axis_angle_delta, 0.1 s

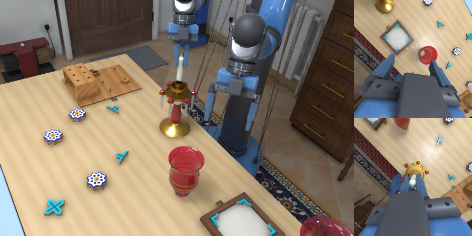R 409 142 287, 18 29 -94, 84 -54 -1, 19. L 485 464 314, 26 22 -94, 64 -77 0, 94. Base. Camera 972 897 843, -46 -61 -64, -83 55 7

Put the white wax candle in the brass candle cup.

right position: -0.1 -0.1 -0.5; gripper: 1.5
left position: 0.0 0.0 0.0
base: 0.0 0.0 0.0
